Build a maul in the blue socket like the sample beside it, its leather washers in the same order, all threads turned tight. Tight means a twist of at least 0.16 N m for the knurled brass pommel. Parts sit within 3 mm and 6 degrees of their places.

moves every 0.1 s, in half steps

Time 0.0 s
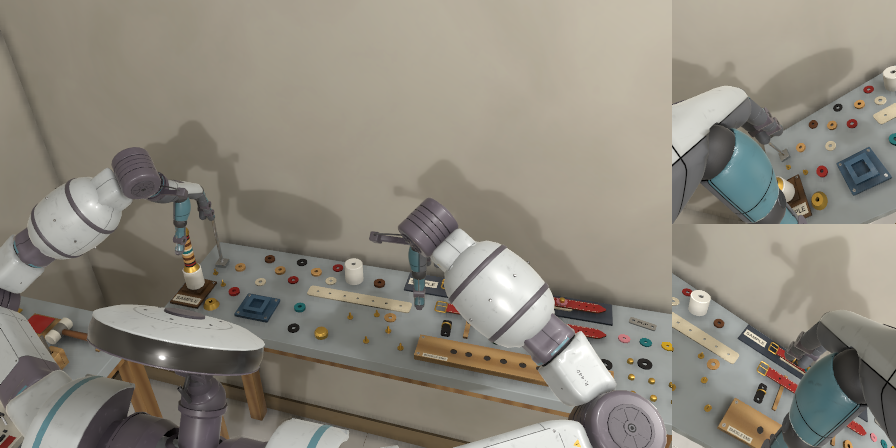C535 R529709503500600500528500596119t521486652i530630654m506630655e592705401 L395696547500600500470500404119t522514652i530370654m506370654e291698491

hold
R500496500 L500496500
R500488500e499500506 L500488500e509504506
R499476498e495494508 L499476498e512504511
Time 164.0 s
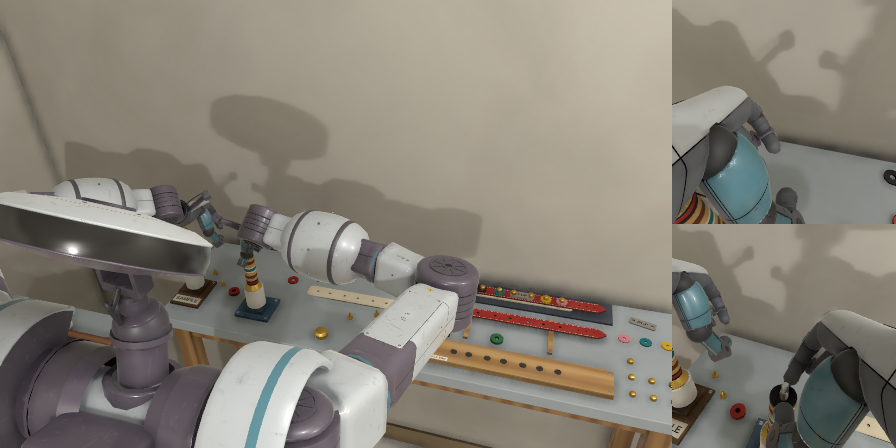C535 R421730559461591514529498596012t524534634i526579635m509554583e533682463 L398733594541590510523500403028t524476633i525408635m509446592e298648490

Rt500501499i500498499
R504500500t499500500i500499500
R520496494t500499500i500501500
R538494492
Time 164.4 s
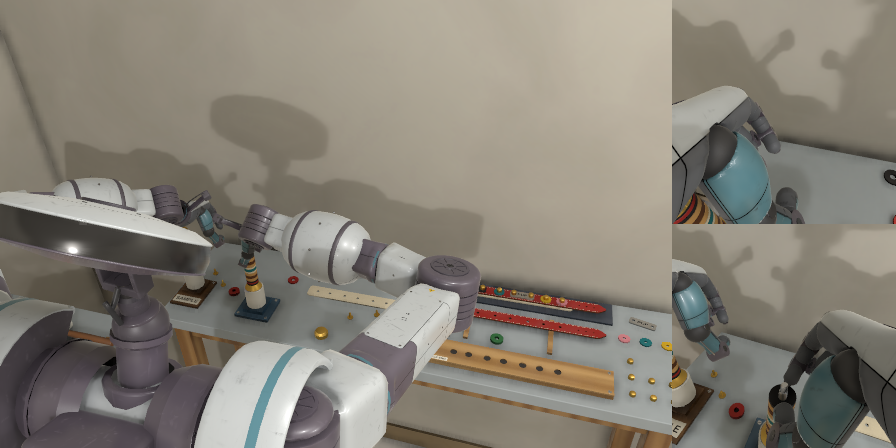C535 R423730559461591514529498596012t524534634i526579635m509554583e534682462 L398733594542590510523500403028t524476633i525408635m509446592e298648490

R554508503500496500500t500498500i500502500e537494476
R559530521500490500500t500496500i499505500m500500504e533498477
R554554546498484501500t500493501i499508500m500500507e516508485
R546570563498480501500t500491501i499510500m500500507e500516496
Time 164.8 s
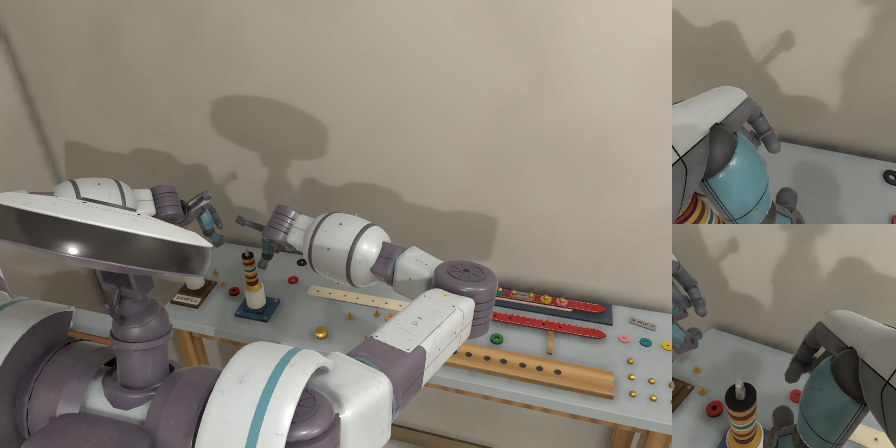C535 R434735563460591511523498597020t524529634i525584635m509554587e540682458 L398732593541590510523500403028t524476633i525408635m509446592e298648490

R541580571500478500500t500494500i499508500m500500505e486520504
R541580571501480502500t500498499m500500503e478520510
R543576570501480502500e469518515
R541576567501480502500m500500501e461520520
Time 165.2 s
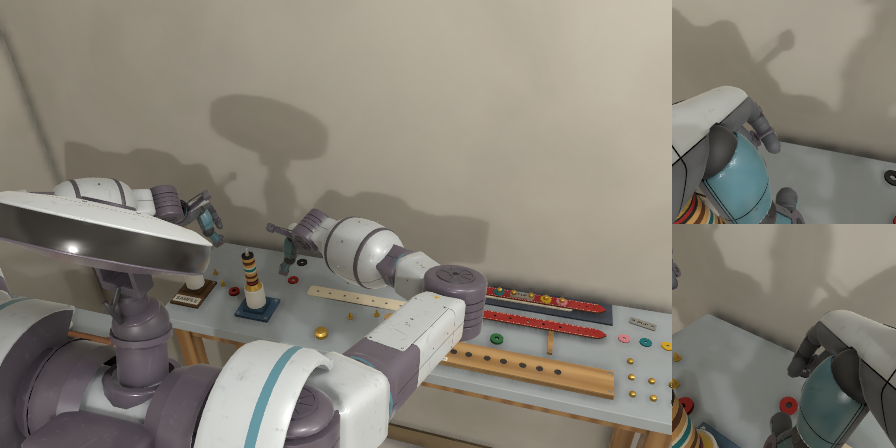C535 R443752578459591503507500600029t524524633i525592635m509554592e535686460 L398733594541590510523500403028t524476633i525408635m509446592e298648490

R532578558501482502500e455528522
R520574546501486502500e453534519
R508564528502490499500e458532513
R499550513502494499500
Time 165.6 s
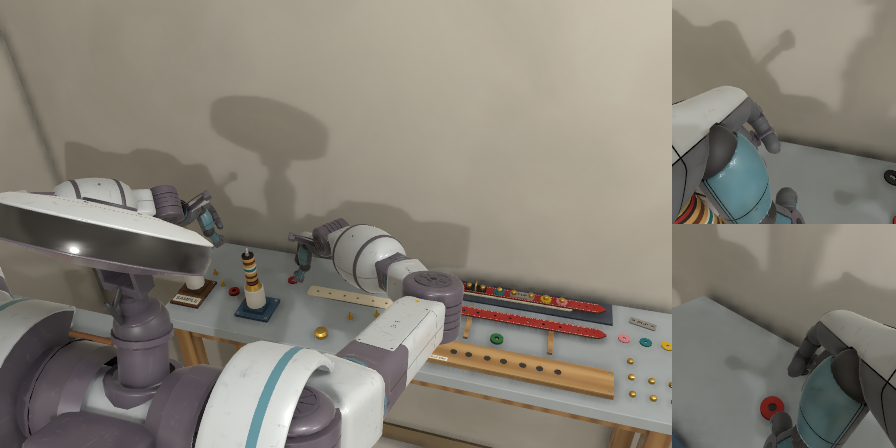C535 R448768587458591498495500600029t524524633i525592635m509554592e526692463 L398733594541590510523500403028t524476633i525408635m509446592e298648490

R495528503
R498510501
hold
hold
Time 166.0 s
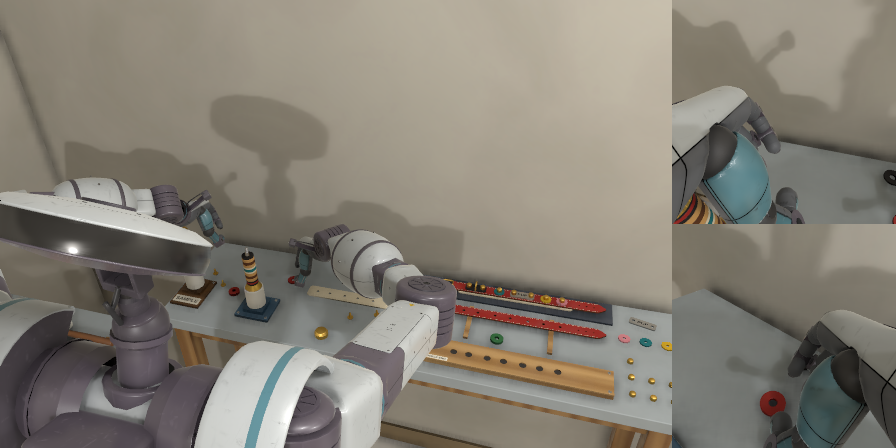C535 R447771587458591498494500600029t524524633i525592635m509554592e524694464 L398733594542590510523500403028t524476633i525408635m509446592e298648490

hold
hold
R487512499t500503500i500497500
R477526498t500504500i500495500
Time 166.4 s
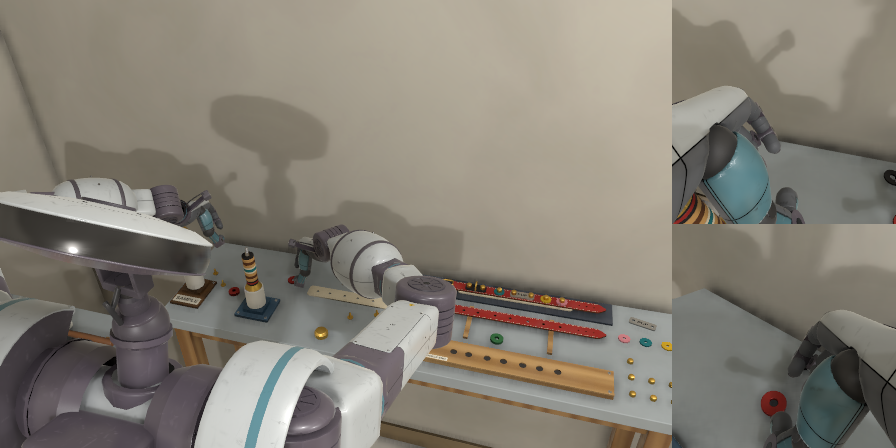C535 R446772587458591498495500600028t524525633i525592635m509554592e523695464 L398733594541590510523500403028t524476633i525408635m509446592e298648490

R479530497
R491522501t500504500i501495500
R498510501i501495500
Rt500503500i501495500
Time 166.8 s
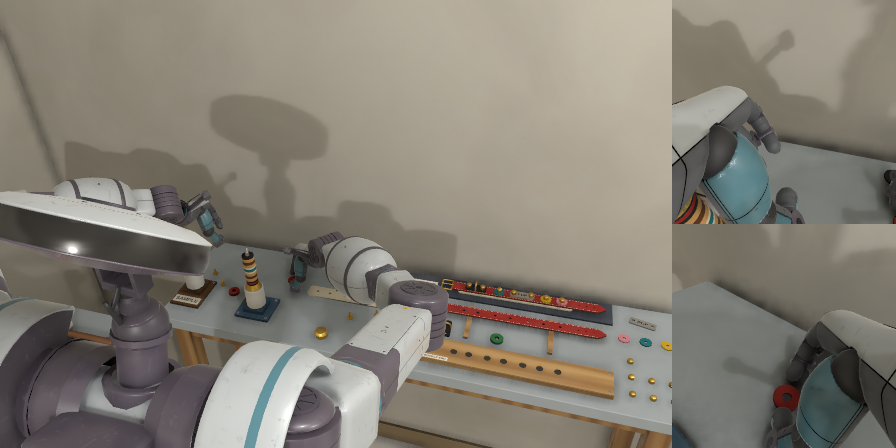C535 R443776587458591498494500600020t524529633i526585635m509554593e520697464 L398733594542590510523500403028t524476633i525408635m509446592e298648490

Rt500503500i501495500
Rt500503500i501495500
Rt499503500i500495500
Rt500503500i500495500
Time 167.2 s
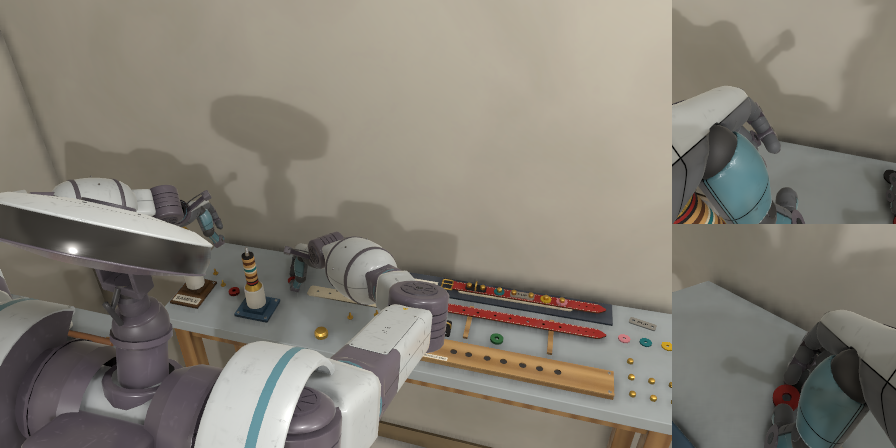C535 R443776587458591498494500600014t525532633i526579635m509554592e520697464 L398733594541590510523500403028t524476633i525408635m509446592e298648490

Rt499500500i499500500
R500500500t500501499i500498499
R500482500t500503499i501496498m500500497
R499454498t500505498i501494497m500499496e518472503
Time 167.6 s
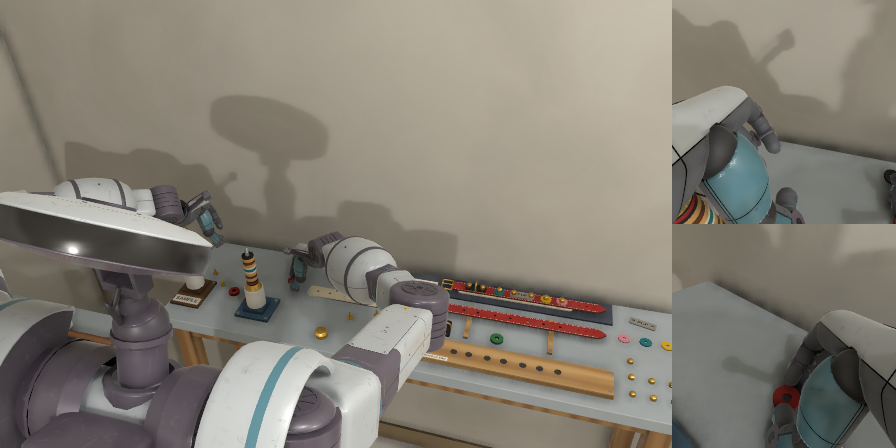C535 R443776587458591498494500600013t524533633i526579636m509554592e521697464 L398733594541590510523500403028t524476633i525408635m509446592e298648490

R495422492t500503499i501496498e532454501
R487406480t500501499i501497499m500500496e539448498
R478402466m500500496e543450493
R475402457m500500496e544450491
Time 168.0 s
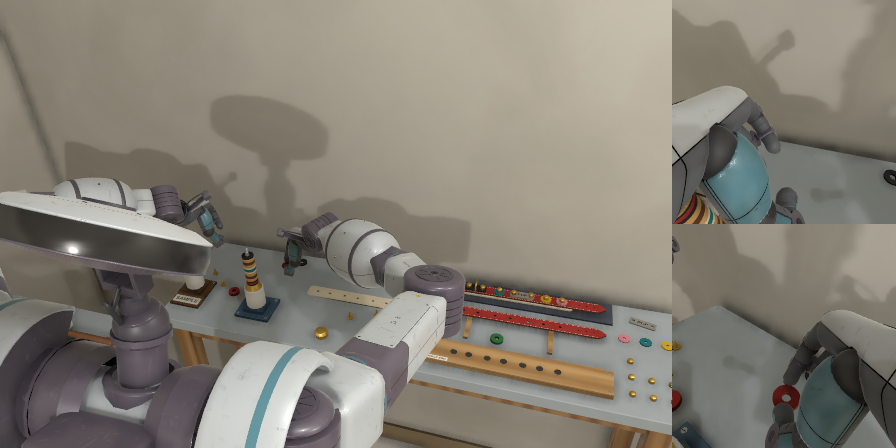C535 R441757583458591499495499600013t525533634i527579636m509554586e529687464 L398733594542590510523500403028t524476633i525408635m509446592e298648490

R472400454t500502499i500496498m500500496e540450491
R472402454i500495498m500500496e535452492
R472402454t500503498e529452493
R470404453t500504497i501494497m500501497e525452494
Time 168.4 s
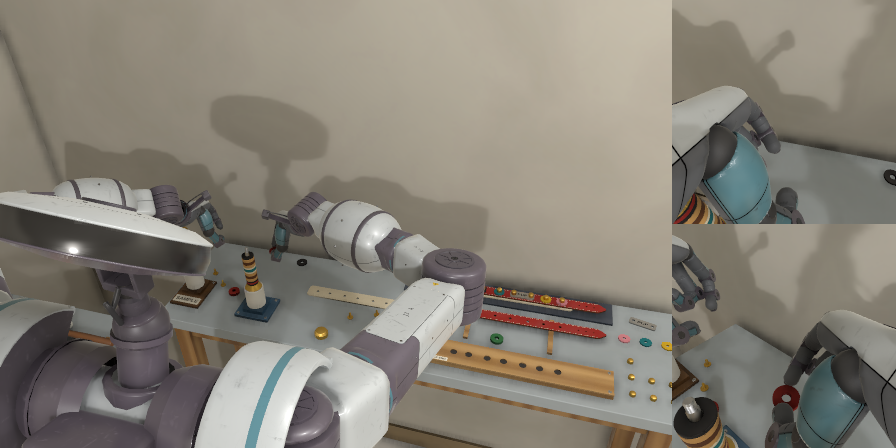C535 R435737573458591499495499600013t525533634i526579636m509554582e537677462 L398733594542590510523500403028t524476633i525408635m509446592e298648490

R468414450e522458493
R464434445e517468494
R469460448t499503498m500501499
R476480459
